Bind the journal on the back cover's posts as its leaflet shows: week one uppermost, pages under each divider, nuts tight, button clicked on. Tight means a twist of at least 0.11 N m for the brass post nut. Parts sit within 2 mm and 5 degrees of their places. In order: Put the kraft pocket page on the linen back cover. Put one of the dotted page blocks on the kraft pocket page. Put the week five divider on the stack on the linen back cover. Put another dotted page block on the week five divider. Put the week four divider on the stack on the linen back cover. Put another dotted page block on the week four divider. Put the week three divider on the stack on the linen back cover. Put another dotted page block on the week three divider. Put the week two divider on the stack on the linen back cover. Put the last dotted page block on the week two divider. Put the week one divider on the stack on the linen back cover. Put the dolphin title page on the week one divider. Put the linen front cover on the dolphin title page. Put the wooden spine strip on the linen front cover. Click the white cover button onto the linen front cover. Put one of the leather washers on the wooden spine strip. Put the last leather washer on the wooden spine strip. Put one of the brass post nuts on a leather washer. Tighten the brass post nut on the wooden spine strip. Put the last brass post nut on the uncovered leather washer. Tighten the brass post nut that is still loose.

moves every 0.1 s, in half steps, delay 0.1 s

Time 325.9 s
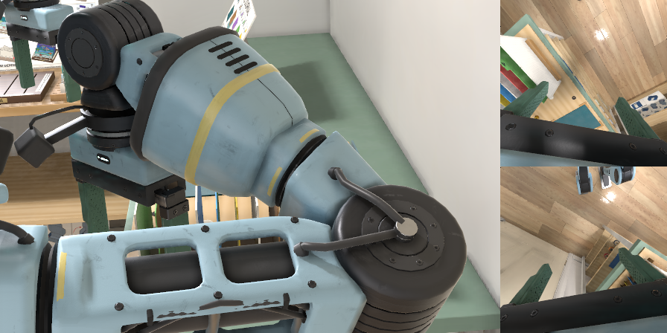C522 R464593428500600500428500570110e518573384 L420584545499600500429500570110e351562541

hold
R500494500 L500492500
R500480500e500470492 L500478500e499478498
R500464500e499448487 L500464500e497462495
R500460500e497448487 L500460500e499460496
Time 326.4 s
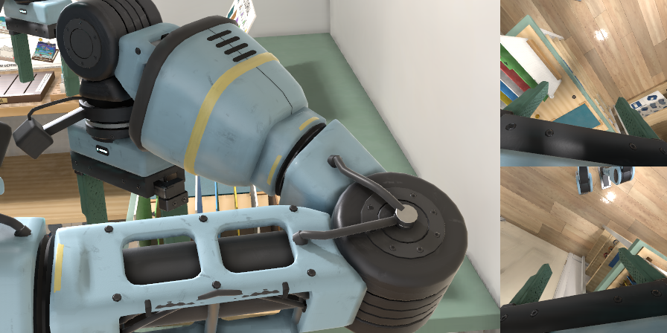C522 R465588428501600500428501570110e518566383 L420580545500600500428500570110e351557540

R500472500e497462489 L500472500e499470496
R500488500
L500502500
L500504500
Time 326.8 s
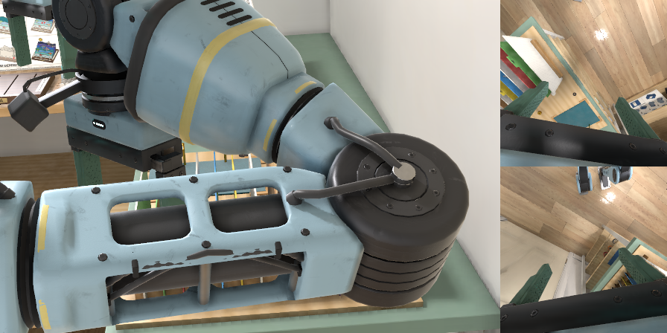C522 R464585428500600500428500570110e517562381 L420577545499600500429500570110e351554540

hold
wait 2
B500501499
B501503498
B502506496
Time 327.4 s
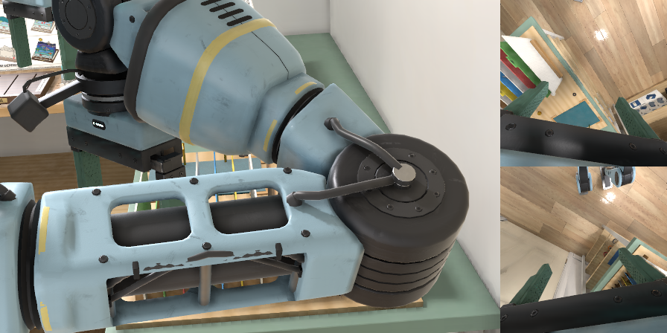C522 R464585428500600500428500570110e517561382 L420576545499600500429500570110e351554540

B503508494
B504510491
B506513489
B507516488
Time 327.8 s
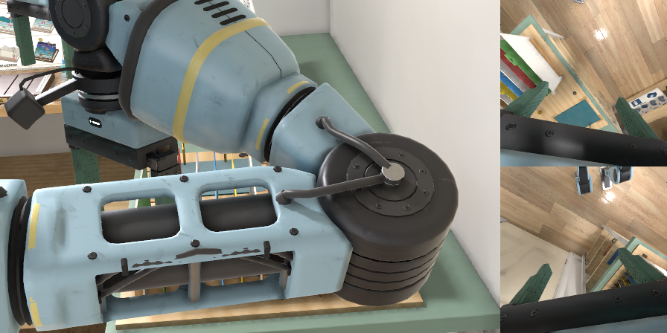C522 R463585430500600500430500571110e515561382 L421576548499600500430500572110e352554545

B507518487
B507520485
B508522482
B510524481
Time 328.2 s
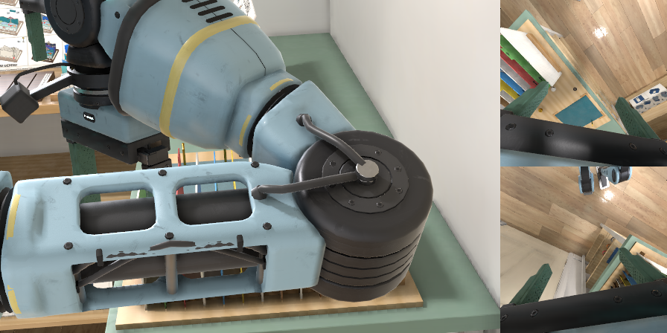C522 R461585435500600500433500574110e510562385 L424576554499600500433500575110e355554555

B511526480
B511528478
B512529476
B513531475
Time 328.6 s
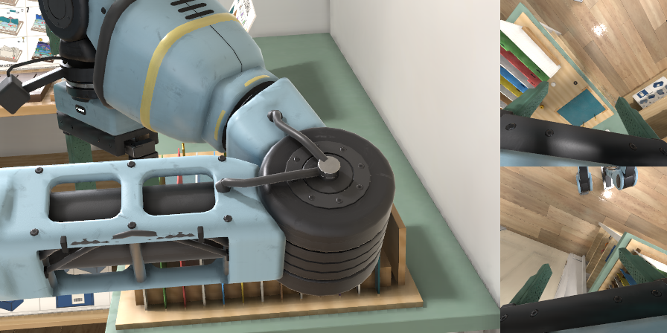C522 R458585441500600500438500579110e503562388 L429576563499600500438500579110e361554568

B513532475
B514534473
B514535472
B515536471
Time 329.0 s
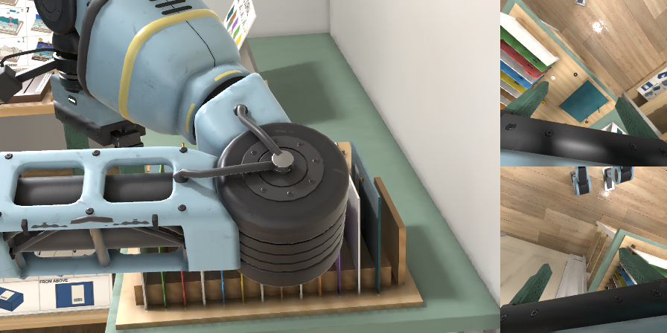C522 R455585449500600500445500583110e496561392 L436576572499600500445500583110e369554584

B515537471
B516538470
B516539470
B516539469
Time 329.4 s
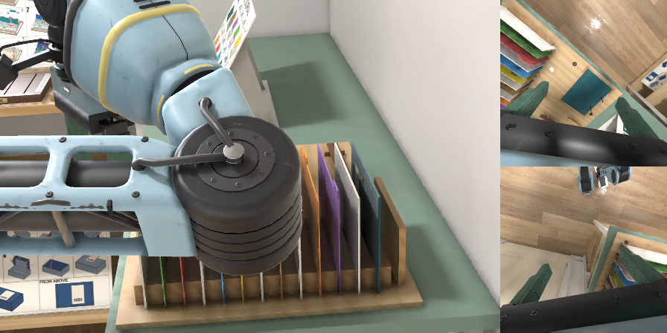C522 R453584458500600500452500588110e488561398 L445576583499600500453500588110e379554600

B516539469
B516539469
B516539469
B516539469
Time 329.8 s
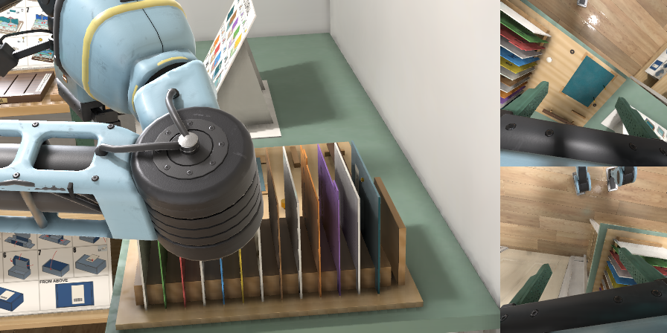C522 R451585468500600500461500592110e480561405 L455576593499600500461500592110e391554617

B516539469
B516539470
B516538470
B515536471
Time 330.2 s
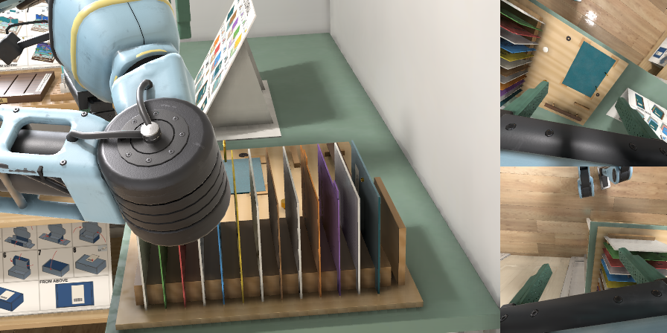C522 R450584478500600500470500595110e473561412 L466576602499600500470500595110e404554632

B515536472
B514535473
B514533473
B513532474
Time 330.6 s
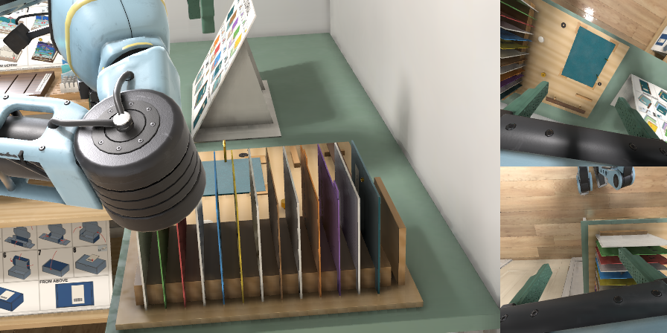C522 R450585487500600500478500598110e468561420 L477576609499600500478500598110e417554644

B512531476
B512529478
B511527479
B510525480
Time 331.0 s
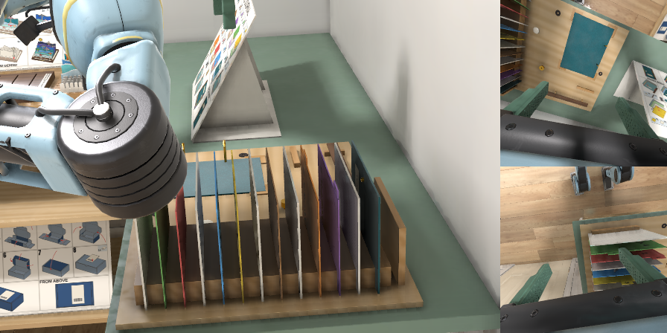C522 R451584495500600500485500599110e464561426 L486576615499600500486500599110e429554653

B509523481
B509521483
B508519485
B507517487
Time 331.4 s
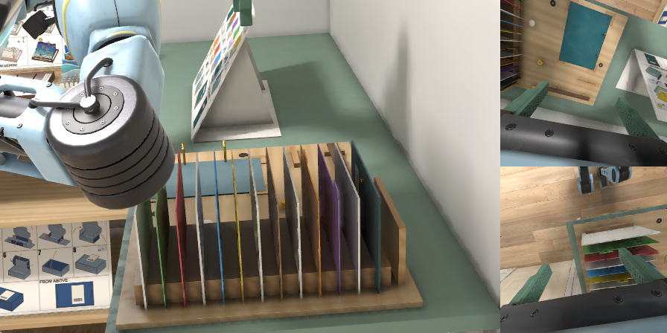C522 R451584500500600500491500600110e461561431 L494576618499600500491500600110e438554660

B505515488
B504512490
B504510493
B503508495
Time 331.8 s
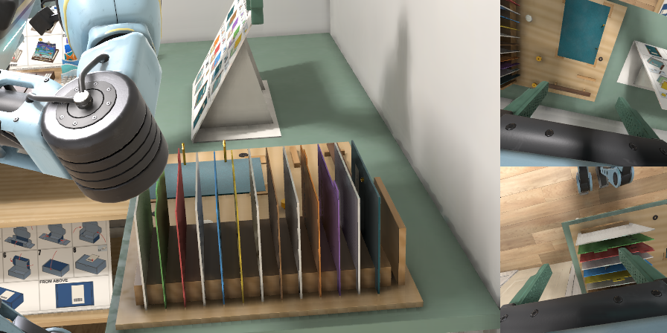C522 R452584504500600500494501600110e459561434 L498576620499600500494500600110e444554663

B502505496
hold
L499498498
hold
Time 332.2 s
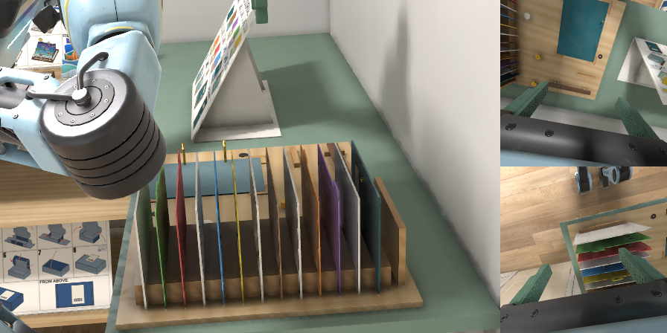C522 R452585505500600499495501600110e459561434 L500576621499600500495500600110e445554664

hold
hold
R520510464514486495500 L486528513500500502460e478500523
R539522427525472492460 L471554524500500502460e461498540
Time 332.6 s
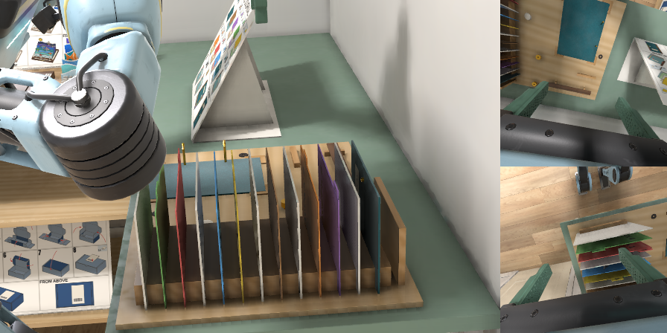C522 R453585504501600501493499600110e455564430 L499577621499600500496500600110e443553666

R547526419530464489460e370520380 L464562528501500502460e455500546
R554524433531458485460e372502403 L465562530499500504460e459506539
R562522450528454480460 L467564533499500504460e461518533
R570522468527452476460 L467564531499500504460e464524528
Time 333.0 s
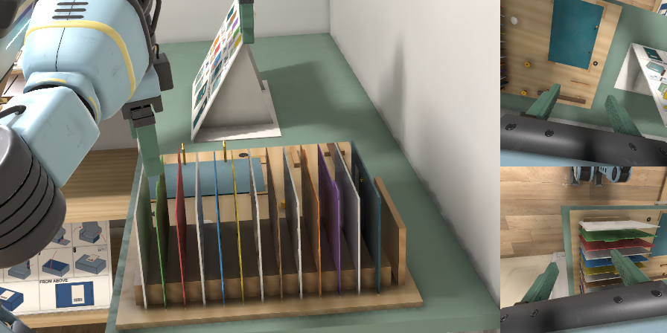C522 R464590488505597525465479591071e430567408 L492591627497600500495500600060e434555674

R572524483525452473460e461522484 L468564529499500504460e460524527
R576524495523452473464e484528496 L465564530499500504462e460520527
R573526506524452471500 L465564530501500504500
R573526514526452470500 L467564531501500504500
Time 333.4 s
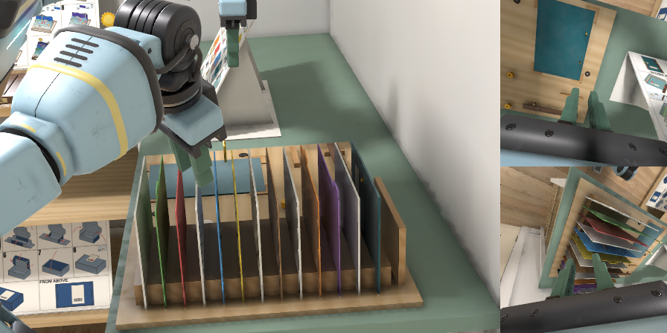C522 R481596485509588546431473567014e425572407 L484605634494600500496500600002e425560680

R568532517526454470500 L468564529499500504500
R563534520524454469500 L466562528499500504500
R554536524522452469500 L465562530
R545538526524452469500 L468560527500500502500
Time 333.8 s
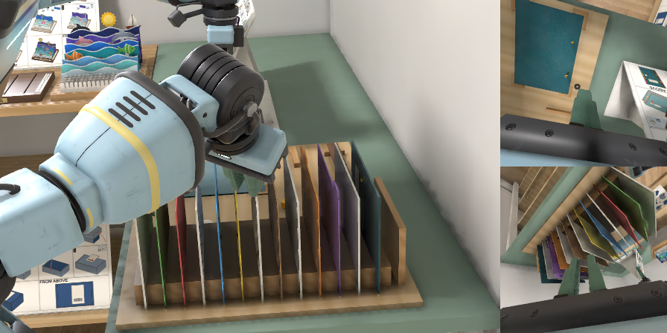C522 R495603489508575565407481533014e430582411 L476619640491600500496500600000e416564684

R536540530524452469500 L481536518500500502500
R525538531522454471500
R512524519513472481500 L500500500
hold
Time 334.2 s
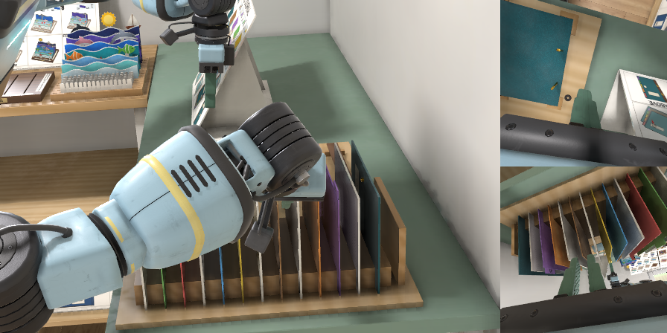C522 R501611496497562578400498497014e435591419 L473625643490600499496500600000e414565685

hold
R500500500500500500500
hold
hold
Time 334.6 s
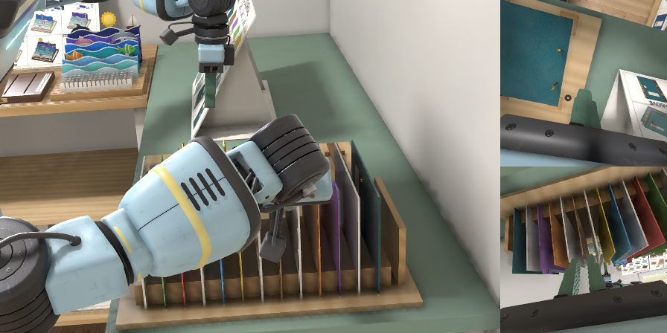C522 R502611496497561579400500496014e435591419 L473625643490600499496500600000e414565685

R501508513
R502516525
R500522531
R498524531
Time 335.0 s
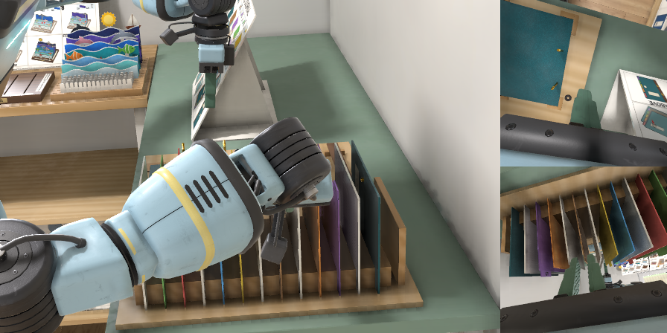C522 R502614500497561579400500496014e436593421 L473625643490600499496500600000e414565685

R498526531
R499524527
R500514516
R500504506
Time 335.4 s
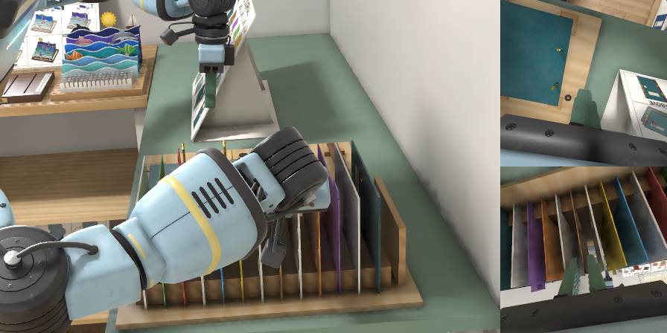C522 R501619506496561579400500496014e437596423 L473625643490600499496500600000e414565685

hold
R500500500500500500486
hold
hold
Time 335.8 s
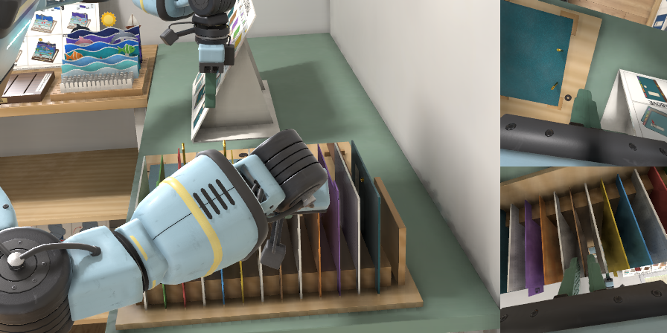C522 R501619506497561579400500496002e437596423 L473625643490600499496500600000e414565685

hold
hold
hold
R502466500e508480494
R501432502502500500500
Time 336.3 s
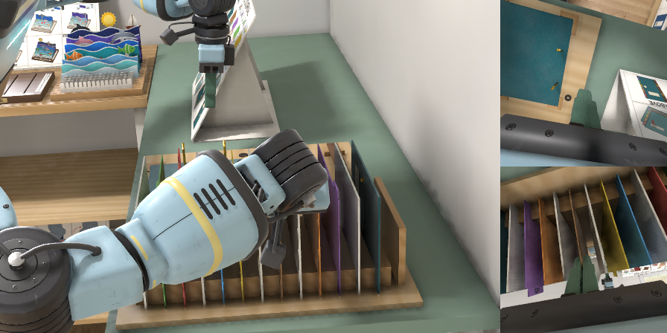C522 R501618506496562579400499495001e438595423 L473625643490600499496500600000e414565685

R500412515515500500500
R499408529527500499500
R499408535535500501500
R499410535537500501500
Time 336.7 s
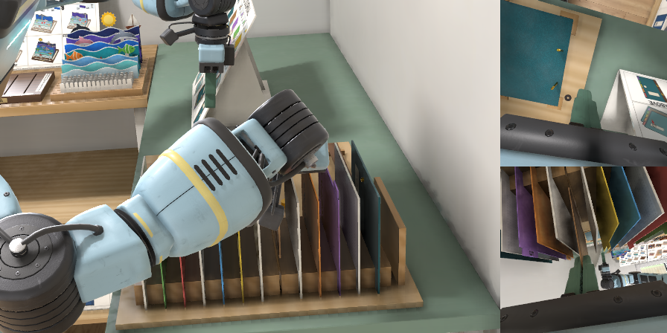C522 R501599510496550586400500495001e440593424 L473625643490600499496500600000e414565685

R499410537539500500500
R497414534539502502500e507514514
R490430531536504505500e496516507
R483446525534508511500
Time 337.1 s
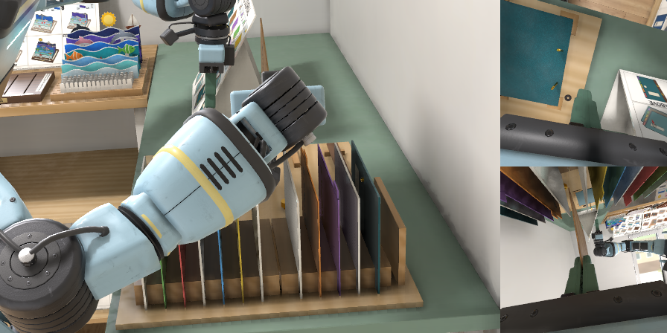C522 R501580518496524597400499496001e441596427 L473625643490600499496500600000e414565685

R474462522533510515500
R467474523531512516500
R463482526530514518500
R458488526530514518500
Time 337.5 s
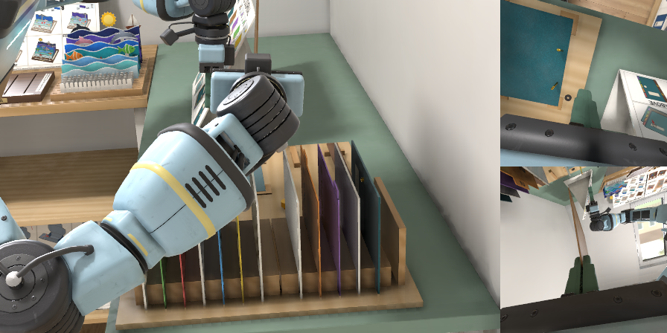C522 R494572523503500600401488503001e433604426 L473625643490600499496500600000e414565685

R455494532529514518500
R453498538528514520500
R452500543528516520500e460530502
R450504549526516521500e467522502
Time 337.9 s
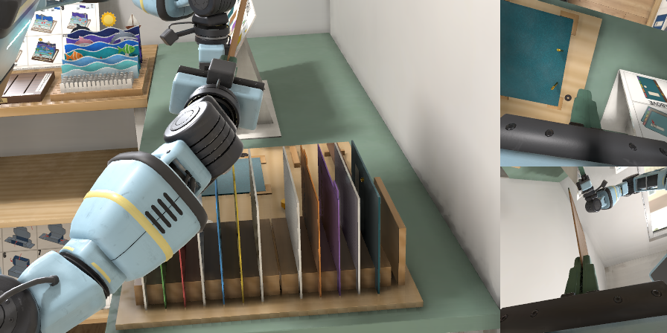C522 R484571530516480597405471510001e424611426 L473625643490600499496500600000e414565685

R449506553524516520500e481512501
R451508554522516518500
R450514557522516518500
R444522564522516518500e527506523
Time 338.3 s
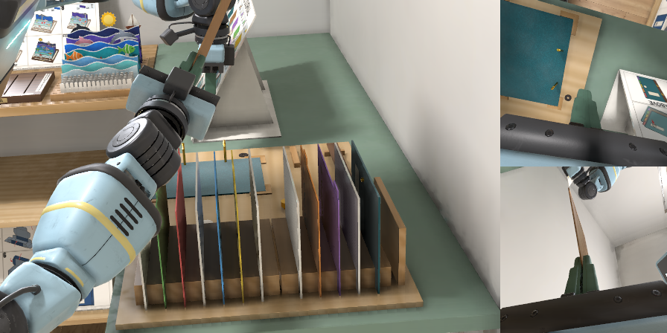C522 R473573542532468589412455515001e424612426 L473625643490600499496500600000e414565685

R438532565522516518500e502552558
R436542566522516518500e459592587
R434546564520514519500e428598597
R433548559519512521500e407586596
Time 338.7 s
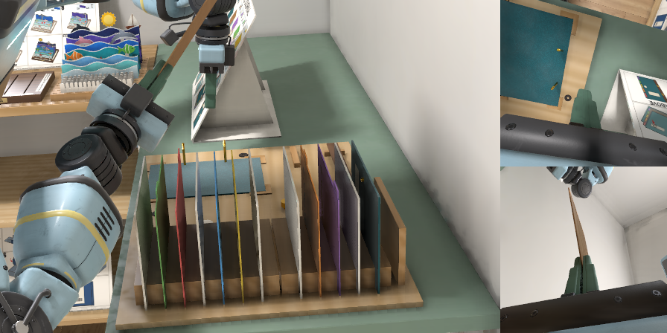C522 R459580556547459578421440516001e416628443 L473625643490600499496500600000e414565685

R445560554520510526500e398566585
R464576551519508530500e408544571
R482582547514504533500
R493578544511504536500
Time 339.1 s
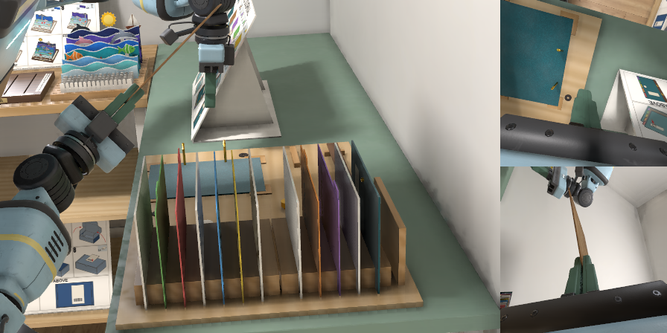C522 R448595568561460568437423512001e397638459 L473625643490600499496500600000e414565685

R501570544507504537500
R505566545505502536500
R508564543505502536500
R509562544503502536500
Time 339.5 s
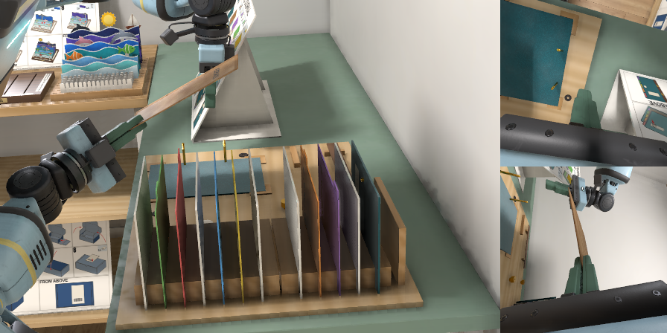C522 R449610578572475565461409509001e389641470 L473625643490600499496500600000e414565685

R511562546501500537500
R510560548501500537500
R509558548501500537500
R506556549501500537500
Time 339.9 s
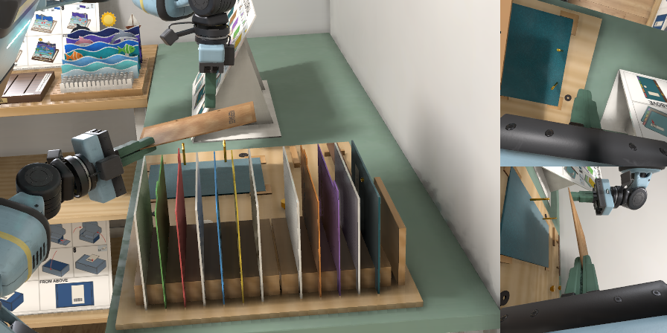C522 R451623588576496564488401508001e386642482 L473625643490600499496500600000e414565685

R503542536499500527500
R500518516499500512500
hold
L500500500
